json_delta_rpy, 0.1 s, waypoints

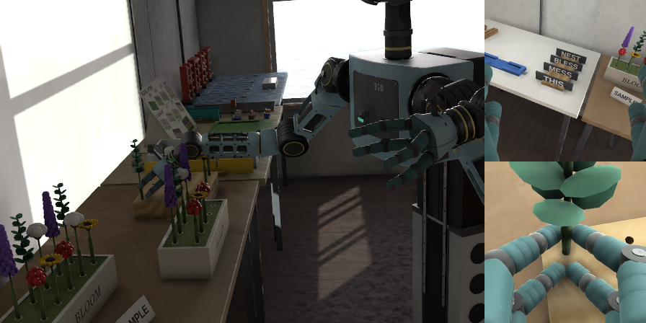R 564 -628 94, 61 -45 -65, -60 -80 0, 6, tips 19 -10 132, 19 12 132, -19 8 131, -19 -8 131. L 376 428 437, 96 -14 -23, -11 -99 13, 112, tips 19 66 131, 19 -66 131, -19 -66 131, -19 66 131. Base. Camera 900 1300 752, -31 -90 -29, -94 35 -8

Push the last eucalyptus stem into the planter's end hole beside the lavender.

{"right": {"position": {"x": -0.1, "y": 0.3, "z": 0.3}, "grip": 0.00, "thumb": {"thumb_x": 0.0, "thumb_y": 1.7, "thumb_z": -1.2}, "index": {"index_x": 0.0, "index_y": -4.2, "index_z": -2.3}, "middle": {"middle_x": 0.0, "middle_y": -1.0, "middle_z": -0.1}, "ring": {"ring_x": 0.0, "ring_y": 1.0, "ring_z": -0.1}}, "left": {"position": {"x": 0.0, "y": 0.2, "z": -0.1}, "rotation": {"roll": 0.0, "pitch": -0.1, "yaw": 0.0}}, "base": {"forward": 0.5, "left": 0.5, "turn_left": 0.0}}
